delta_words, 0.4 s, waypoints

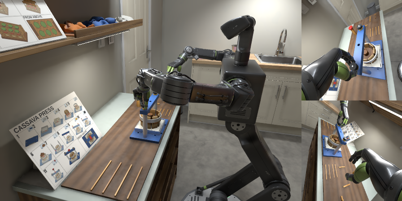R 154 457 1417, -21 96 -18, -75 -27 -60, 41, tips 15 19 124, 24 75 125, 6 75 125, -10 40 66, -21 40 59. L -30 479 1020, 0 100 0, 28 0 -96, 21, tips 16 -28 124, 24 -65 125, 6 -63 125, -10 -43 56, -22 -42 51. Base. Camera 699, 0 40 91, 100 0 0

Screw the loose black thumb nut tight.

R right 0 open 1t500500500i500500500m500500500r500500499l500500500 L right 1 down 1 cw 40 close 15t501485496i499507498m500503499r500500500l500500500 B500500500
